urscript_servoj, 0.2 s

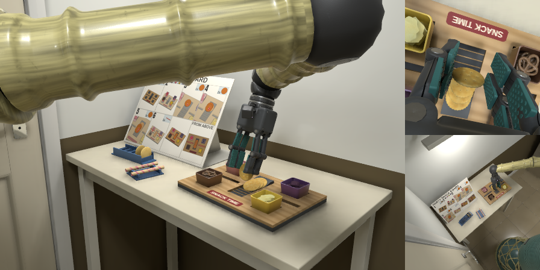R joints 104 48 64 95 -65 -88 -132, 716 -279 91, -35 6 -93, 13 99 1, 45. Torso joints 657. Base. Camera -21 -773 417, 73 63 -27, 65 -76 0
servoj([1.8191, 0.8349, 1.1221, 1.6512, -1.1315, -1.5282, -2.3017])
rq_move(153)
set_torso([0.657])
set_base([0.000, 0.000, 0.0000])

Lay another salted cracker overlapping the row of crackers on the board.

servoj([1.8079, 0.8306, 1.1118, 1.6492, -1.1405, -1.5080, -2.2984])
rq_move(162)
set_base([0.000, 0.000, 0.0003])
